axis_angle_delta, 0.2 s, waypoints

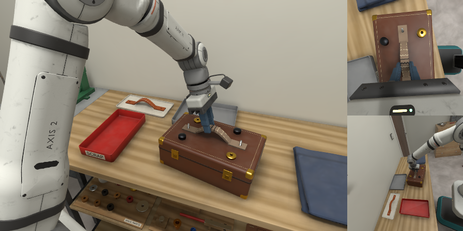R 570 -71 947, 2 -30 -95, -100 -8 0, 21. Camera 58 -292 1355, 68 48 -56, 56 -83 -1

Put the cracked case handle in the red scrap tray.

position: 0.0 0.0 1.1; gripper: 0.0
